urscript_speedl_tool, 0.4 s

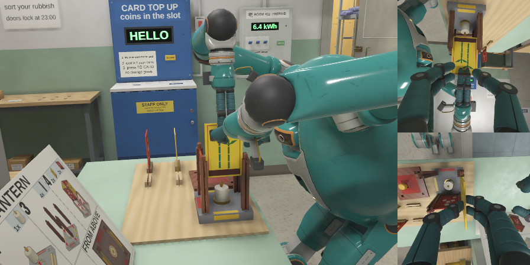R 54 209 781, 1 100 -9, 11 -9 -99, 0, tips 0 -6 145, 12 8 146, -12 8 146. L 71 205 669, -11 49 86, -99 0 -13, 31, tips 0 25 145, 12 -24 147, -12 -24 147. Base. Camera 464, -1 27 96, 100 3 0

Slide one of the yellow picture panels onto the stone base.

speedl(in_tool([-0.002, -0.014, 0.159, 0.00, 0.00, 0.00]), a=5) # right
rq_move(255) # right
set_thumb([0.000, 0.000, 0.000]) # right
set_index([0.000, 0.000, 0.000]) # right
set_middle([0.000, 0.000, 0.000]) # right
speedl(in_tool([0.000, 0.000, 0.000, 0.00, 0.00, 0.00]), a=5) # left
rq_move(192) # left
set_thumb([0.000, 0.000, 0.000]) # left
set_index([0.000, 0.000, 0.000]) # left
set_middle([0.000, 0.000, 0.000]) # left
set_base([0.000, 0.000, 0.000])
